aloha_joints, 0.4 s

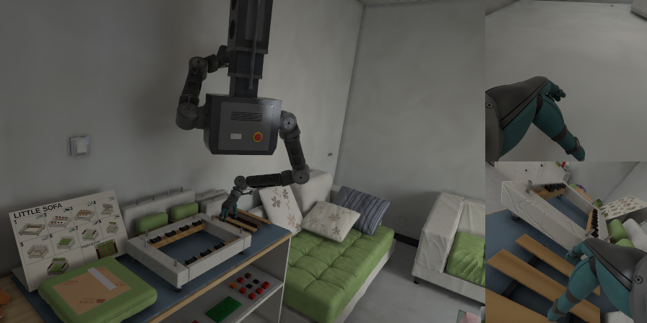R joints 2 32 -61 104 55 -63 -77, 163 -35 82, -1 0 -100, -56 83 1, 96, tips 15 -11 123, 24 104 125, 6 105 125, -10 40 66. L joints 133 -8 -84 68 57 -89 19, 530 -138 912, 67 51 -54, -71 65 -27, 96, tips 15 12 123, 21 -106 124, 4 -106 125, -13 -107 122. Torso joints 584. Base. Camera -1442 463 864, 92 -31 -25, -30 -95 9
[2.327, -0.147, -1.461, 1.180, 1.001, -1.550, 0.340, 1.00, 0.015, 0.012, 0.123, 0.021, -0.106, 0.124, 0.004, -0.106, 0.125, -0.013, -0.107, 0.122, 0.028, 0.565, -1.063, 1.808, 0.957, -1.105, -1.349, 1.00, 0.015, -0.011, 0.123, 0.024, 0.104, 0.125, 0.006, 0.105, 0.125, -0.010, 0.040, 0.066, 0.584, 0.000, 0.000, 0.000]

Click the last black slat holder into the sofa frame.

[2.327, -0.146, -1.461, 1.181, 1.001, -1.550, 0.340, 1.00, 0.015, 0.012, 0.123, 0.021, -0.106, 0.124, 0.004, -0.106, 0.125, -0.013, -0.107, 0.122, 0.033, 0.571, -1.057, 1.755, 0.991, -1.080, -1.405, 0.63, 0.015, 0.010, 0.124, 0.023, 0.080, 0.125, 0.006, 0.082, 0.125, -0.010, 0.040, 0.066, 0.584, 0.000, 0.000, 0.000]
